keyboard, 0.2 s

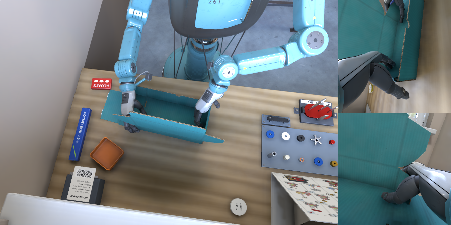R -117 948 289, 41 76 -50, -39 -35 -85, 46, tips 26 18 124, 20 79 125, 4 79 125. L 152 919 317, 28 94 -20, 76 -9 65, 87, tips 15 5 125, 21 -98 126, 4 -97 125. Base. Camera 969, 0 94 33, 100 0 0

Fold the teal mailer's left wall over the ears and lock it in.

R> a1 f4 w1 j1 z5 L> s1 x1
